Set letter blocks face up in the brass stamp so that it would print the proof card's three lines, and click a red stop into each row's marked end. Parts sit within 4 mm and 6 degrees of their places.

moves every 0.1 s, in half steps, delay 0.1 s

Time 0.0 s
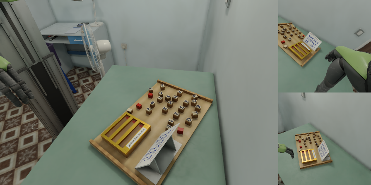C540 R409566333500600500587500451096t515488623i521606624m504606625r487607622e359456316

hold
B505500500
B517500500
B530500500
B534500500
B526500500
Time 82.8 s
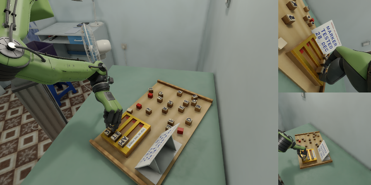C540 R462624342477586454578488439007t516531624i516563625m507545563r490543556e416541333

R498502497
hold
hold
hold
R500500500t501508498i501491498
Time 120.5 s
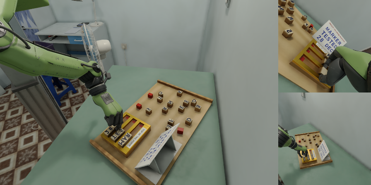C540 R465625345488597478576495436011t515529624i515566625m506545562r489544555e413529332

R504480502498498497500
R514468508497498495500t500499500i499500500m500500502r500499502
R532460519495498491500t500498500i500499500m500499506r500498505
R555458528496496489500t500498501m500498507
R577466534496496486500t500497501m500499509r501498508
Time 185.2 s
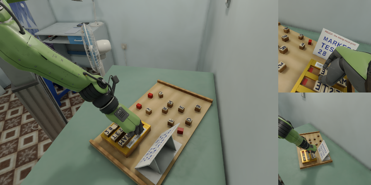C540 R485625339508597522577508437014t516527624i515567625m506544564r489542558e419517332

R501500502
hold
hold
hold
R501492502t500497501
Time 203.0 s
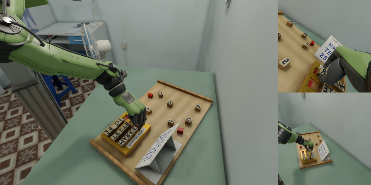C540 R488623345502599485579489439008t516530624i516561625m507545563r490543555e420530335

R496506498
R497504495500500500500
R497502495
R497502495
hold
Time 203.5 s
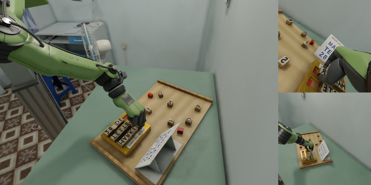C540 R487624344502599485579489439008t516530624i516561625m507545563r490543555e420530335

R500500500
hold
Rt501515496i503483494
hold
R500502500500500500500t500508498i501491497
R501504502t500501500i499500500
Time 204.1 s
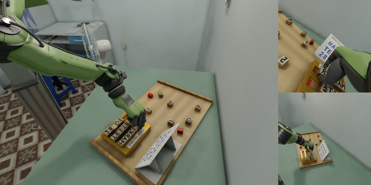C540 R487624343502599485579489439008t516530624i516561625m507545563r490543555e420530335

R501504502t500499500i499502500
Rt501497500i500503500
Rt501496500i500503500
hold
Rt501495500i500501500
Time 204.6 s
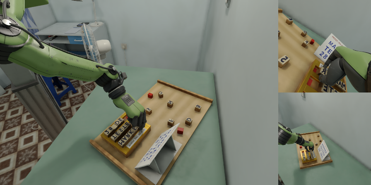C540 R487625344502599485579490439011t516529623i515566626m507545563r490543555e420531335

hold
Rt501495501
R500496500t501495501
R500488500
R505476501498500497500t500495501i500504500m500499505r500498504
R515462505494498494500t499500501m500499506r500497506
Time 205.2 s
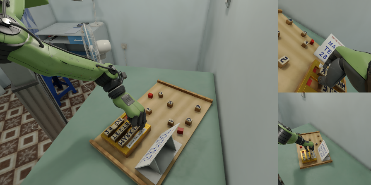C540 R488623344502599485579489439017t517523624i515566626m507545563r490543555e421528334

R533458509490498494500m500501507r500498508
R551462512487500494500t499502500m500500506
R565474513488502495500m500500505r500500505
R573486511490502499500
R577498509494502501500
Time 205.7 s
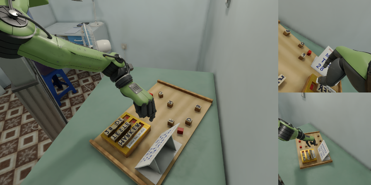C540 R500614346507597476578480441019t516523624i515570626m507544572r490540565e427533338

R578506508498502504500m500500501
R577510506499504505500
R574512504498504508500
R569512504501504509500
R565512504502504511500
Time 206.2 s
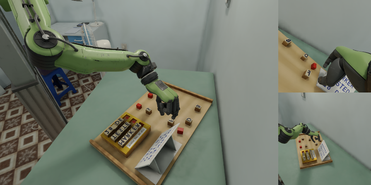C540 R521617348500596473577483438018t516523624i515570626m507544574r490540566e437549355

R561510502503504512500
R557508502504504511500
R548508503506504510500
R536508502506502510500
R526506501505502509500
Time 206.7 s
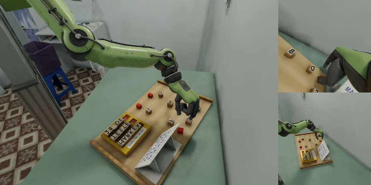C540 R535621350488597477576494435018t516523624i515570626m507544574r490540566e453550373

R517506502504500507500
R508504502502500503500
R503502501
hold
hold
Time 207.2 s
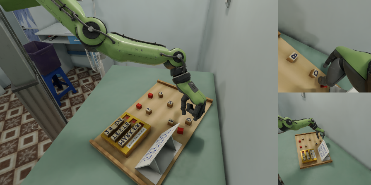C540 R539622350483597480576500435018t516523624i515570626m507544574r490540566e458548377

hold
R502512503504502500500
R504524507506502499500
R504526507506500499500
R504524502506500499500
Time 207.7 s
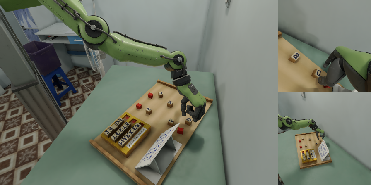C540 R539626351484597484575502434018t516523624i515570626m507544574r490540566e461548380

R503520501506500499500
R500516500t499504500i499495500
R498512501502500499500t500505500i500494500
R498508501502500499500t500505500i500494500
R500504500t500505500i501494500
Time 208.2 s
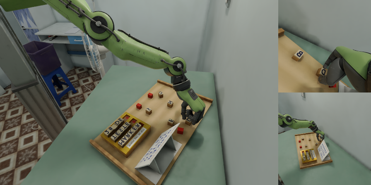C540 R539630351485598488575504434012t515528624i515565626m507544574r490540566e464546384

hold
Rt499500500i500497499
Rt500506498i501492497m500500499r500500499
Rt501513496i502486495m500500497r500500497
Rt502518494i503484494
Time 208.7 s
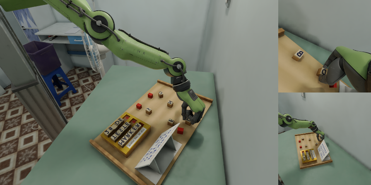C540 R539630351485598488575504434009t515529624i516561625m507544573r490540565e464546384

Rm500500497r500500497
R501494502i502484495m500500497r500500497
R501486502496500500500m500500497
R500474500494500501500m500500497r500500497
R496466498491502501500
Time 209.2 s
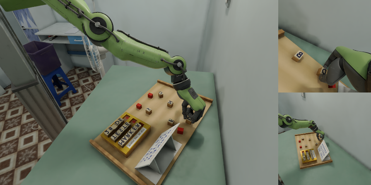C540 R539627351484598485575502434007t515530624i515562626m507544568r490540560e462547382

R481456495489508497500i503483494m500500497r500501497
R460450491487514494500
R437458490486516492500
R422468492487514489500m500500497r500501498
R414478499487506489500
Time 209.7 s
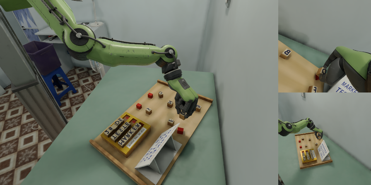C540 R527616349489596475567489427007t515530624i516562626m507544565r490541557e445551364

R412482504491500492500
R412484512492494493500
R412484516494492497500
R412488516496490498500
R416494514499488498500
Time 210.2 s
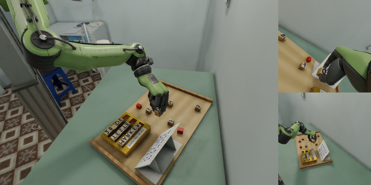C540 R503611351497595468570480432007t515530624i516562626m507544563r490542556e429543346

R422506508504488500500
R429516504507490500500
R440524500509490504500
R450528497511492503500
R462526494511494503500
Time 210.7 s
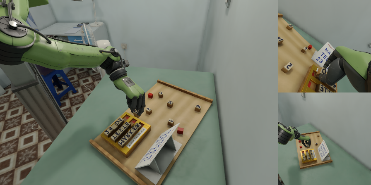C540 R485615351499597474577485438007t515530624i516562626m507544563r490542556e421531336

R472520495508496502500
hold
R496504500
hold
hold
R500510500501500502500
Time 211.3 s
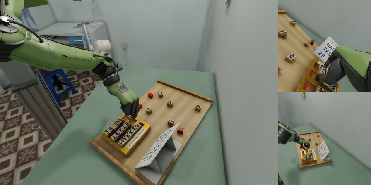C540 R482618350498598478578488439007t515530624i516562626m507544563r490542556e420529334

R501520497502502503500
R501520497
R500516500501500502500
R501512502501500502500
R500508500
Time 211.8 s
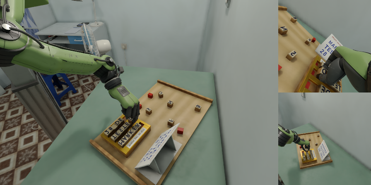C540 R482622350496598479578490438007t515530624i516562626m507544563r490542556e417534337

R497506502
R495502503500500500500
R496502505500500500500
R495502503
R497504499500500500500t503515496m500501500r500501500
